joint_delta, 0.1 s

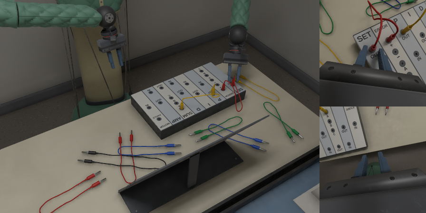R joints 96 24 -108 128 -114 74 -90, 566 75 1033, 30 10 -95, 33 -94 0, 29. L joints 78 94 -111 113 72 -20 6, 605 617 887, 60 -22 -77, -35 -94 -1, 29. Torso joints 775. Camera 1775 8 1938, -70 15 -70, 21 98 0

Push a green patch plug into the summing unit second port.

R500500500501500500501500 L506534529527537464466500
